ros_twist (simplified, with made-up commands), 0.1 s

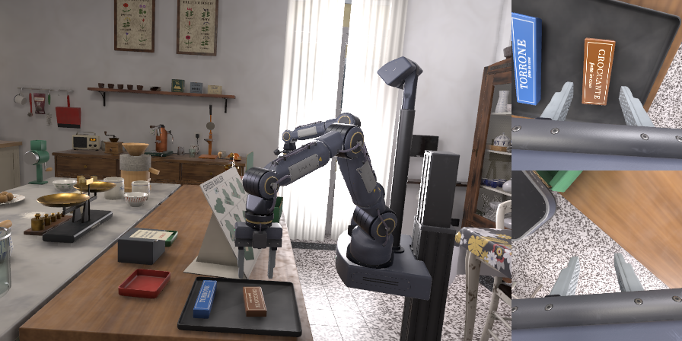R 463 -402 148, 0 0 -100, 86 -51 0, 45. L 356 625 86, 0 0 -100, -93 -36 0, 61. Base. Camera 158 1449 463, 25 -96 -15, -96 -26 6

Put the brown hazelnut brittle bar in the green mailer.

right_twist: {linear: {x: 0.000, y: 0.000, z: 0.000}, angular: {x: 0.00, y: 0.00, z: 0.00}}
right_gripper: {position: 0.045}
left_twist: {linear: {x: 0.003, y: -0.007, z: -0.167}, angular: {x: 0.00, y: 0.00, z: 0.00}}
left_gripper: {position: 0.061}
cmd_vel: {linear: {x: 0.000, y: 0.000}, angular: {z: 0.00}}
